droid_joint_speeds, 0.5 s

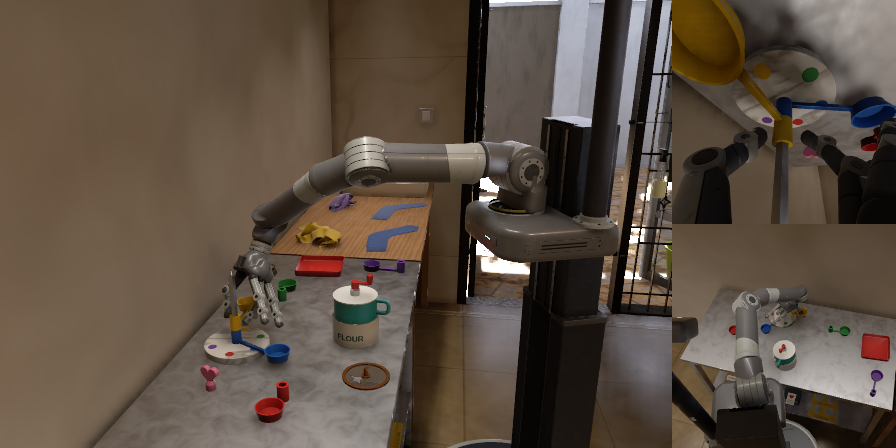R joints -8 81 -51 72 -56 -80 -3, 779 -131 103, 38 38 -85, -71 71 0, 45, tips 0 -35 176, 30 122 159, 0 33 178, -30 121 160. Torso joints 913. Base. Camera 708 1321 802, -13 -94 -30, -99 15 -2

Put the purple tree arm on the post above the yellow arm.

[-0.05, -0.29, -0.15, 0.65, 0.05, -0.10, -0.15, 0.58, 0.000, -0.005, 0.000, 0.000, 0.000, 0.000, 0.000, 0.004, 0.000, 0.000, 0.002, -0.001, 0.000, 0.000, 0.000, 0.000]
